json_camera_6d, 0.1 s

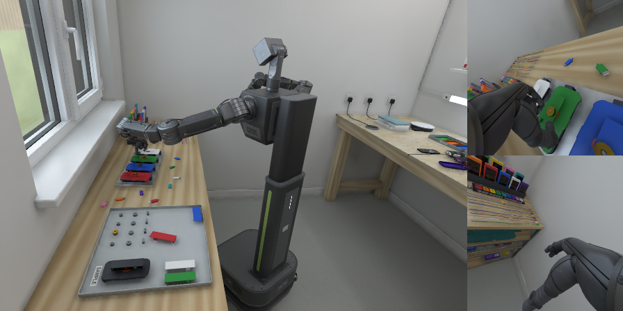R 76 -354 1854, -8 91 42, -68 -35 64, 81, tips 13 -11 103, 20 90 104, 5 89 105, -8 34 55, -18 33 50. L -501 -14 1493, -8 91 40, -32 36 -88, 18, tips 14 -18 91, 14 -61 92, 5 -37 62, -8 -34 55, -18 -33 50. Base. Camera 1525, 8 -91 -42
{"right": {"position": [0.076, -0.354, 1.854], "rotation": [-0.728, 0.234, -0.644, -0.681, -0.354, 0.641], "gripper": 0.081, "thumb": [0.013, -0.011, 0.103], "index": [0.020, 0.090, 0.104], "middle": [0.005, 0.089, 0.105], "ring": [-0.008, 0.034, 0.055], "little": [-0.018, 0.033, 0.050]}, "left": {"position": [-0.501, -0.014, 1.493], "rotation": [0.943, 0.204, -0.263, -0.322, 0.359, -0.876], "gripper": 0.018, "thumb": [0.014, -0.018, 0.091], "index": [0.014, -0.061, 0.092], "middle": [0.005, -0.037, 0.062], "ring": [-0.008, -0.034, 0.055], "little": [-0.018, -0.033, 0.050]}, "base": [0.000, 0.000, 0.000]}

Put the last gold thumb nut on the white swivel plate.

{"right": {"position": [0.076, -0.354, 1.853], "rotation": [-0.728, 0.236, -0.644, -0.681, -0.354, 0.641], "gripper": 0.080, "thumb": [0.013, -0.011, 0.103], "index": [0.020, 0.090, 0.104], "middle": [0.005, 0.089, 0.105], "ring": [-0.008, 0.034, 0.055], "little": [-0.018, 0.033, 0.050]}, "left": {"position": [-0.501, -0.014, 1.493], "rotation": [0.943, 0.203, -0.263, -0.322, 0.362, -0.875], "gripper": 0.019, "thumb": [0.014, -0.018, 0.091], "index": [0.014, -0.061, 0.092], "middle": [0.005, -0.037, 0.062], "ring": [-0.009, -0.034, 0.055], "little": [-0.018, -0.033, 0.050]}, "base": [-0.005, 0.004, 0.074]}
